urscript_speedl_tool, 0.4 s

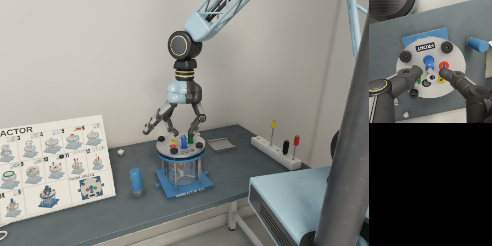R -15 307 712, -6 100 0, -99 -6 -10, 31, tips 0 -28 176, 30 124 157, 0 26 178, -30 121 160. Base. Camera 535, -1 37 93, 100 4 0

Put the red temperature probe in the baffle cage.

speedl(in_tool([-0.028, -0.216, -0.060, 0.00, 0.00, 0.00]), a=5)
rq_move(201)
set_thumb([0.000, 0.000, 0.000])
set_index([0.000, 0.002, -0.003])
set_middle([0.000, 0.000, 0.000])
set_ring([0.000, 0.001, -0.001])
set_base([0.000, 0.000, 0.000])
